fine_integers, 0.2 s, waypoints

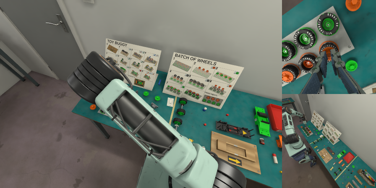R 334 498 64, -1 1 -100, 26 97 0, 12. Base. Camera -13 160 767, 53 20 -82, 35 -94 0
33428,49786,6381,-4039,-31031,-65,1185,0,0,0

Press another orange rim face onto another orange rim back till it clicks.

33435,49791,6086,-4114,-31072,-123,700,0,-68,0
